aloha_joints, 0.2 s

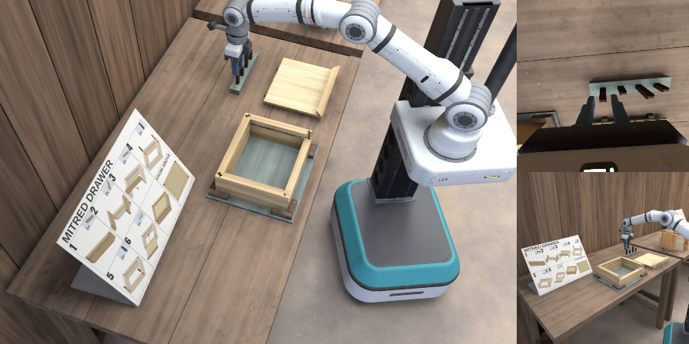R joints 117 57 51 0 72 -3, -266 -642 93, 0 0 -100, -91 41 0, 30. Torso joints 440. Base. Camera 1034 -730 1303, -58 8 -81, 9 100 3
[2.042, 0.997, 0.889, 0.003, 1.259, -0.051, 0.27, 0.440, 0.000, 0.000, 0.000]

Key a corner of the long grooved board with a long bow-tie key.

[2.041, 1.001, 0.903, 0.003, 1.239, -0.051, 0.27, 0.440, 0.000, 0.000, 0.000]
